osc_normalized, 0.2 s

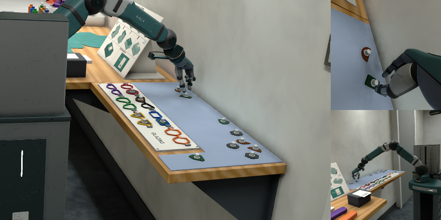R 256 -674 37, -19 -18 -97, 56 -82 4, 12, tips 15 28 125, 15 66 126, 6 44 74. Base. Camera -1612 192 653, 87 -37 -33, -35 -93 11

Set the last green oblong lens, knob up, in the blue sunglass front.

[0.001, -0.003, -0.060, 0.000, 0.000, 0.000, 0.76, 0.000, 0.000, 0.000, 0.000, 0.000, 0.000, 0.000, 0.000, 0.000, 0.000, 0.000, 0.000]
